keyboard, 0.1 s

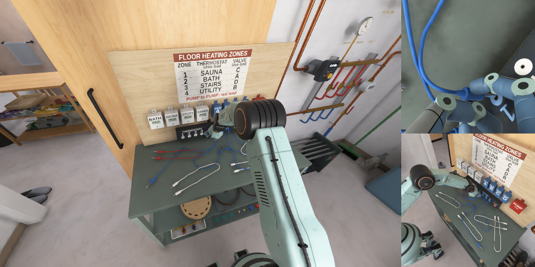R 79 637 673, -13 90 41, -25 -43 87, 21, tips 0 28 100, 13 4 134, -13 4 133. Base. Camera 685, 0 66 75, 100 0 0

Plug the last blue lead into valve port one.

> w3 x15
